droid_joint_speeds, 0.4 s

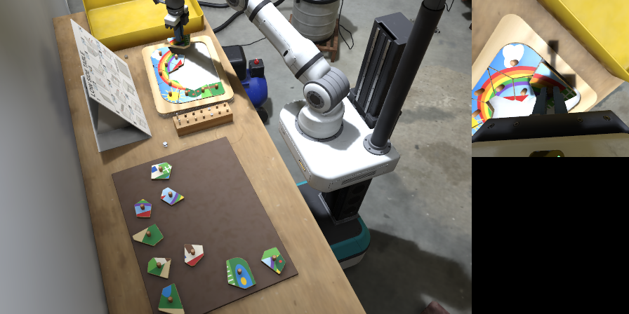R joints 63 56 60 0 64 -18, 380 -623 949, -1 1 -100, -71 -71 0, 11. Torso joints 543. Base. Camera 652 827 2078, -20 -56 -80, -94 34 -1

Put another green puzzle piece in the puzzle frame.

[0.00, 0.01, 0.00, -0.01, -0.01, 0.03, 1.00, 0.000, 0.000, 0.000, 0.000]
